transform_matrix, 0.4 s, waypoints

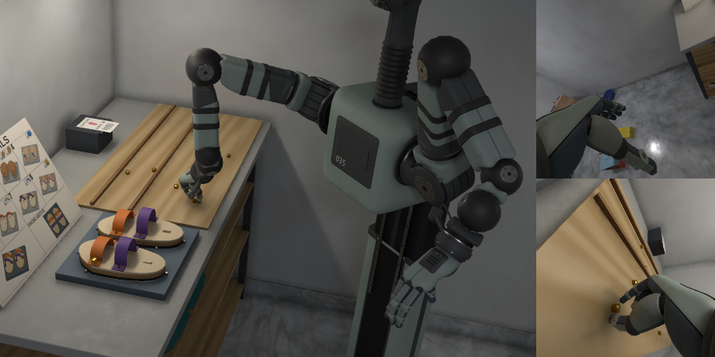R 270 -471 24, -32 -10 -94, 28 -96 0, 13, tips 13 21 104, 13 58 105, 5 36 62, -8 34 55. L 328 416 297, -1 -1 -100, -100 -1 1, 81, tips 13 10 103, 18 -89 104, 3 -90 105, -11 -90 102. Base. Camera 1121 1049 1051, -52 -71 -48, -83 54 9
right matrix: 0.906 0.275 -0.323 0.270 0.258 -0.961 -0.097 -0.471 -0.337 0.005 -0.942 0.024; gripper: 0.013; thumb: 0.013 0.021 0.104; index: 0.013 0.058 0.105; middle: 0.005 0.036 0.062; ring: -0.008 0.034 0.055
left matrix: 0.010 -1.000 -0.008 0.328 -1.000 -0.010 -0.011 0.416 0.010 0.008 -1.000 0.297; gripper: 0.081; thumb: 0.013 0.010 0.103; index: 0.018 -0.089 0.104; middle: 0.003 -0.090 0.105; ring: -0.011 -0.090 0.102
base: 0.000 0.000 0.000

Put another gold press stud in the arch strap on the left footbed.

right matrix: 0.906 0.276 -0.321 0.270 0.259 -0.961 -0.097 -0.470 -0.335 0.005 -0.942 0.021; gripper: 0.010; thumb: 0.012 0.024 0.104; index: 0.013 0.054 0.105
left matrix: 0.010 -1.000 -0.007 0.327 -1.000 -0.010 -0.012 0.416 0.011 0.007 -1.000 0.297
